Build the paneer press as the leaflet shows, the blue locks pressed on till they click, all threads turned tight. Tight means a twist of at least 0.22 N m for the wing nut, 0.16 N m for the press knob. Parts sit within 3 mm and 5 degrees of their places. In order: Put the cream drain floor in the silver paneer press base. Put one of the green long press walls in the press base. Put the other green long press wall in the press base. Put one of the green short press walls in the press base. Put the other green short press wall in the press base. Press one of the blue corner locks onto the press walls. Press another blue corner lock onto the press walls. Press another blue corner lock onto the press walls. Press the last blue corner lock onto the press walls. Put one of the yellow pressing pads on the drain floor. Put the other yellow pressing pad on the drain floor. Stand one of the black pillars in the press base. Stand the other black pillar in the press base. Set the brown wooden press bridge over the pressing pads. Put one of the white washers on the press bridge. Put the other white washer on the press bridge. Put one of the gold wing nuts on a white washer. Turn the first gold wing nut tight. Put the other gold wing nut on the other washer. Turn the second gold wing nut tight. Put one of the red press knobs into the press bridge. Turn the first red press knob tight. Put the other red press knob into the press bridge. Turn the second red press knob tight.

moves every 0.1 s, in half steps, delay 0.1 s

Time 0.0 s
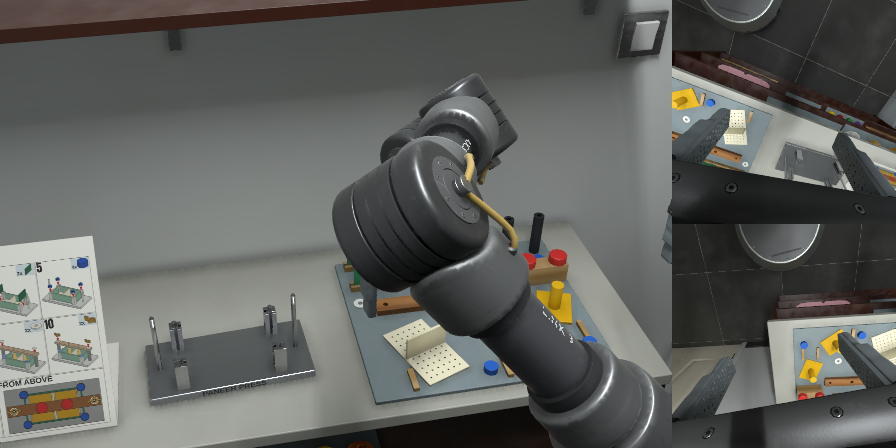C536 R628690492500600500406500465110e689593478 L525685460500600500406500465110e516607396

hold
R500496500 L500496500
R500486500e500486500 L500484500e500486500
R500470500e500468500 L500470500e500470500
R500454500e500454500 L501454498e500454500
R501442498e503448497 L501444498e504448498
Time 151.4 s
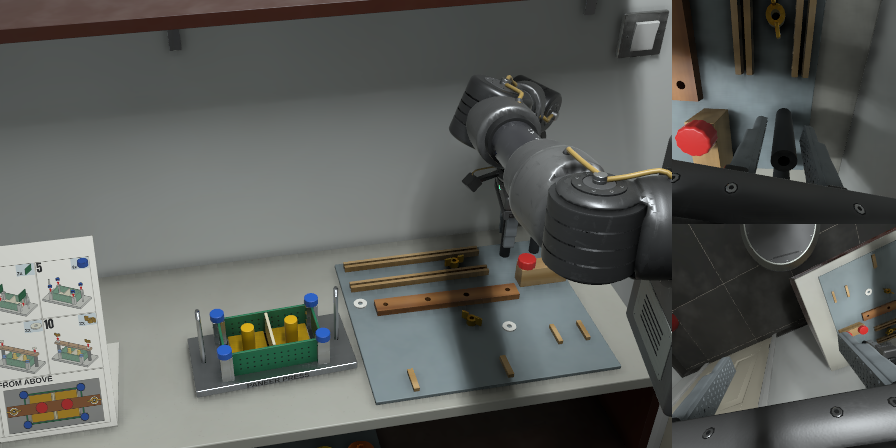C536 R652658522500600500400500501110e704561487 L581756587500600500499500600037e557661537

hold
hold
hold
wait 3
L500478500
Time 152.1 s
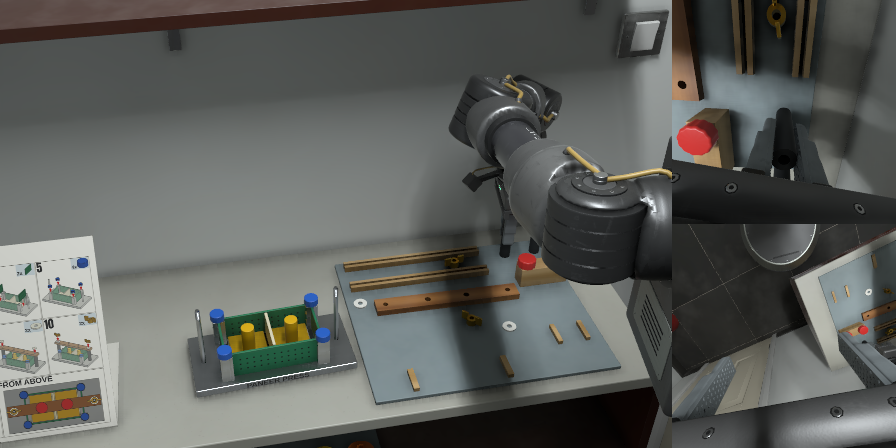C536 R652658522500600500400500501110e704561487 L581756587500600500499500600019e557661537

L500460500
L500456500
L497470497
L484478490
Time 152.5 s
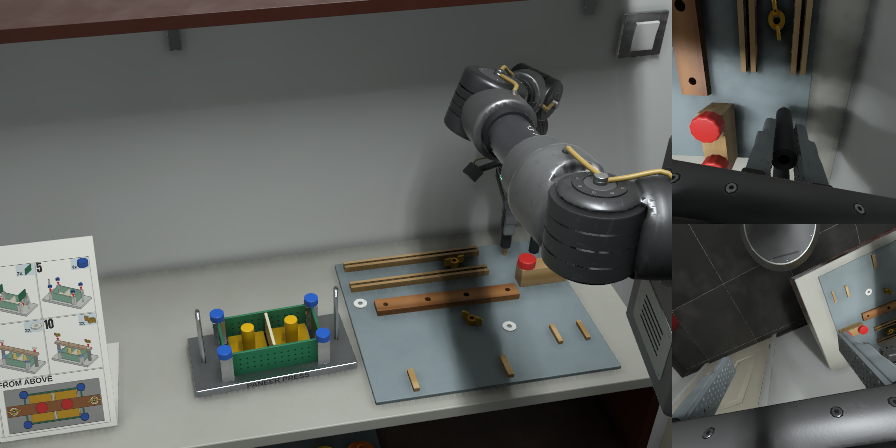C536 R652658522500600500400500501110e704561487 L581750587500600500499500600019e555657537

L466480482
L437480468e417476482
L413478453e392474469
L393474442e378468456
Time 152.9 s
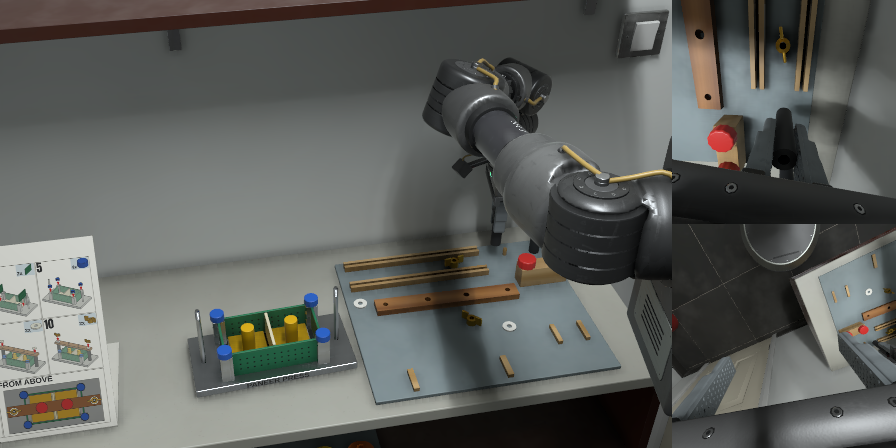C536 R653658522500600500400500501110e704561487 L573746583499600500499500600019e546654536

L385474435
L381474434
L381476434498502499500
L382474436
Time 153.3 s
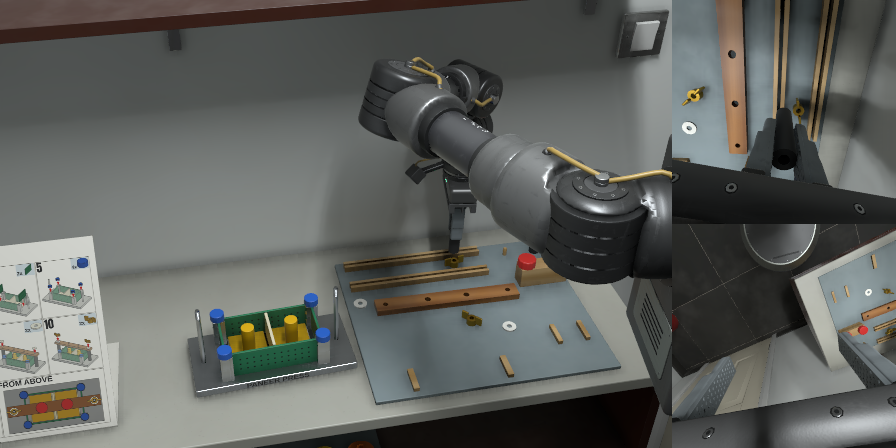C536 R652658521500600500400500501110e704560488 L551742571500600501499499600019e523649526

L381474435
L379472433
L381474434
L381472434
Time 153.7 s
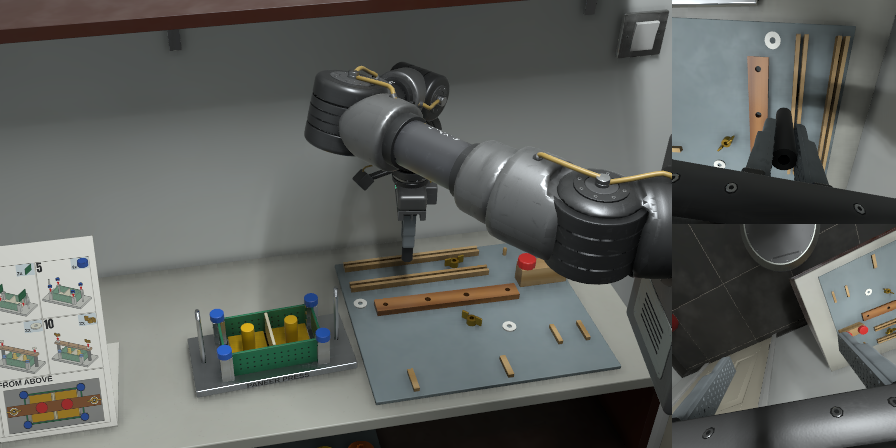C536 R652658522500600500400500501110e704561488 L528737558500600500500500600019e504645511

L381474435e433480411
L379474435
L382474436500502500500
L379474433
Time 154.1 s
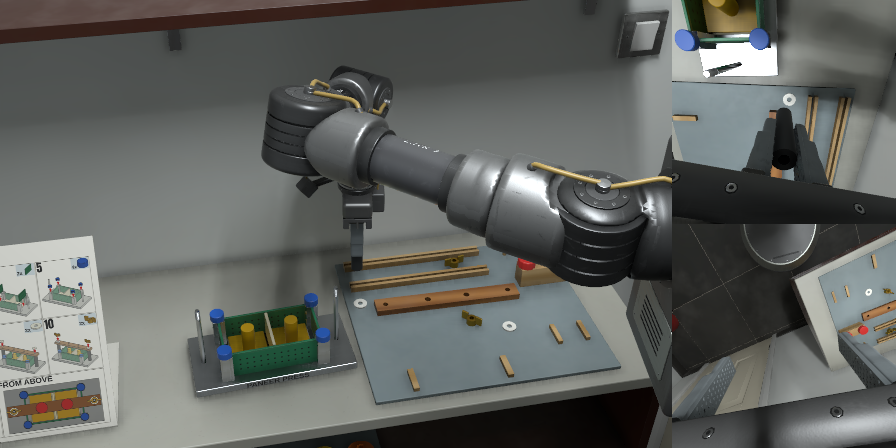C536 R652658522500600500400500501110e704561487 L505732546500600500500500600019e490642494

L381476434
L379478433
L381478435
L381480435
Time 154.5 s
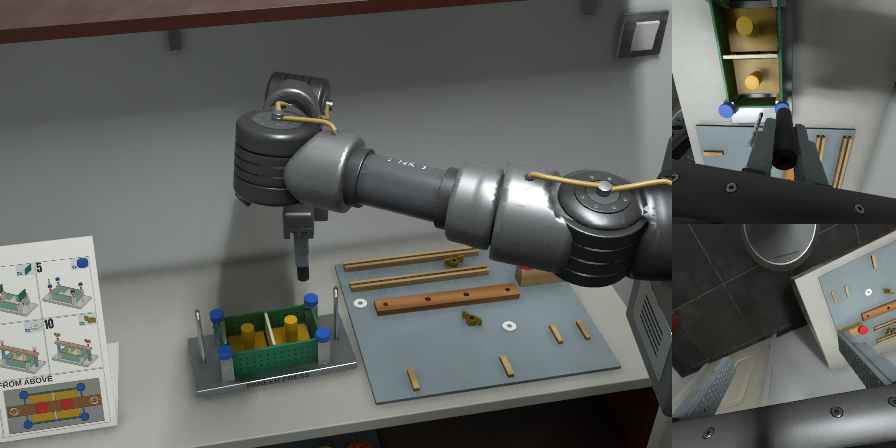C536 R652658521500600500400500501110e704561487 L483727534501600500501500600019e482642477

L382482436
L381484435499502502500
L382486436
L398490446
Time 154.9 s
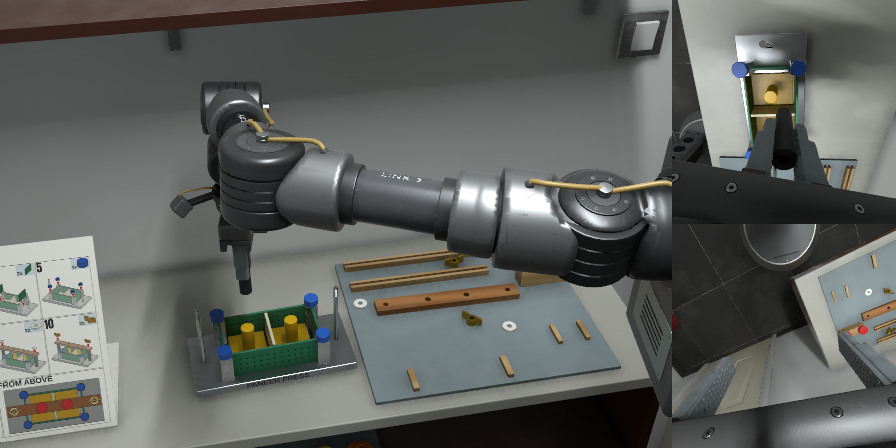C536 R652658522500600500400500501110e704561487 L460724521501600500501500600019e479643467

L418496455
L445498470
L466500482
L484498492
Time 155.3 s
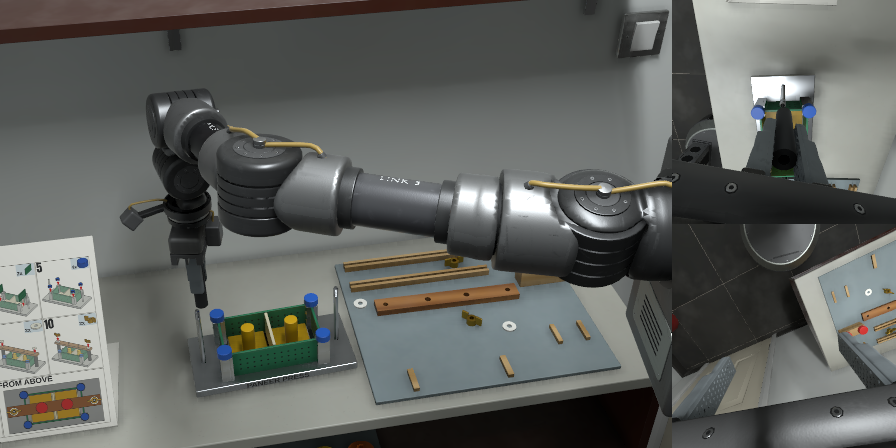C536 R652658521500600500400500501110e704561487 L445723513501600500501500600019e478643465

hold
hold
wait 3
L501500503
hold
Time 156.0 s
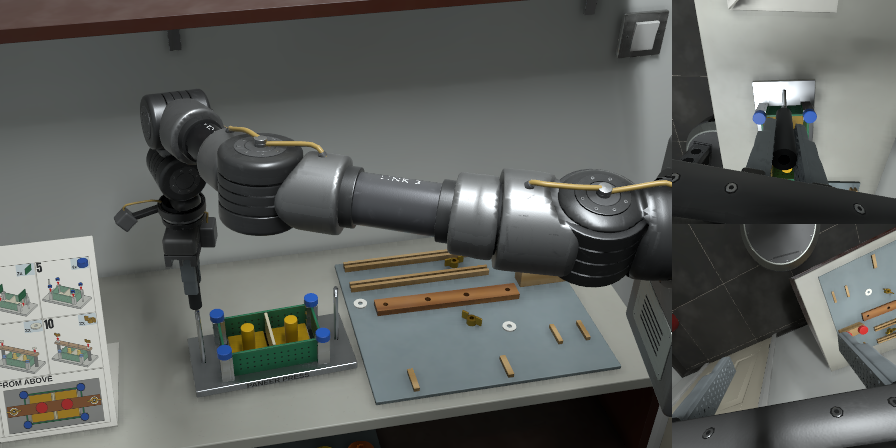C536 R652658522500600500400500501110e704561487 L444723512500600500501500600019e478643465

L502500501
hold
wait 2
L500506500
L502514501
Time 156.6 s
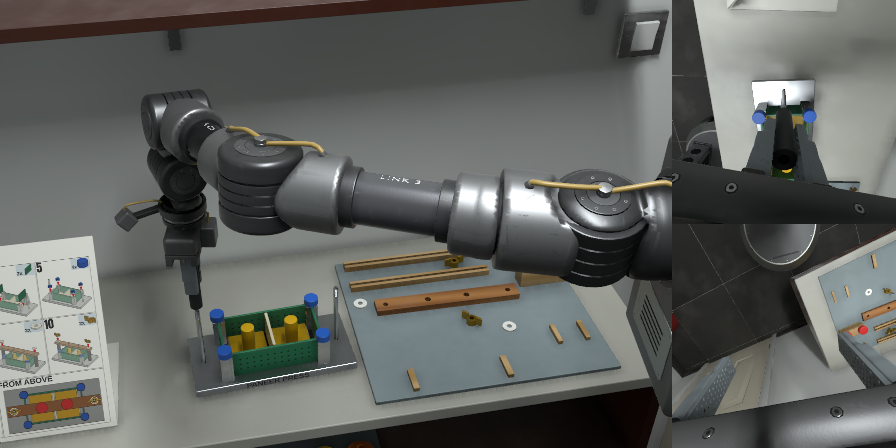C536 R652658522500600500400500501110e704561487 L444723513500600500501500600019e478643465

L502518501
L500516500
L501510498
hold
